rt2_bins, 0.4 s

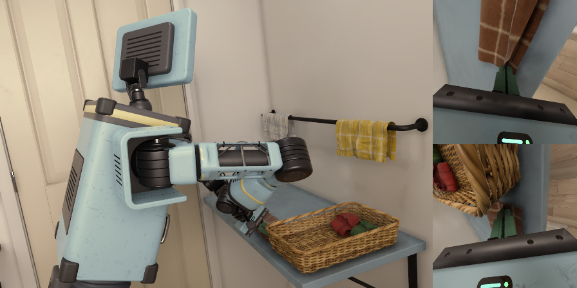R 445 -96 824, 66 -8 -75, -74 9 -67, 2. L 474 114 825, 58 -6 -81, -81 11 -58, 2. Base. Camera -166 -1042 1352, 42 89 -17, 89 -45 -13

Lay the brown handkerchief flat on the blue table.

0 123 129 133 128 128 128 206 123 128 132 128 128 128 207 128 128 128
